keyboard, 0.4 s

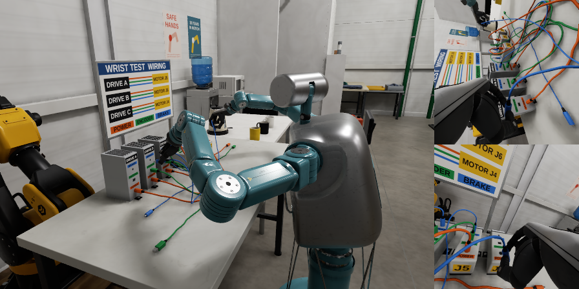R -25 369 1477, -36 93 -12, -62 -14 78, 2, tips 17 34 106, 19 58 108, 6 45 63. L -210 342 899, -66 74 -7, 9 -2 -100, 3, tips 19 -33 107, 19 -58 108, 6 -45 62. Base. Camera 530, 0 30 95, 100 2 0

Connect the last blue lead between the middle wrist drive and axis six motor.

R> a54 f14 w30 k11 e5 j10 x2 thumb 0 2 -1 index 0 -2 -1 L> d3 f3 w90 e15 l1 x3
